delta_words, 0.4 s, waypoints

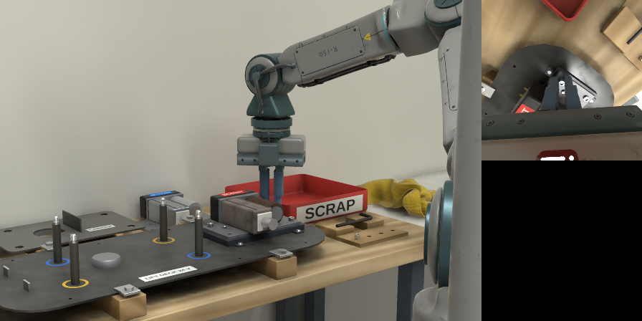R 52 328 1306, 0 100 0, 98 0 -18, 9. Camera 1192, 0 19 98, 100 0 0

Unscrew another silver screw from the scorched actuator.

R left 1 ccw 57 close 9
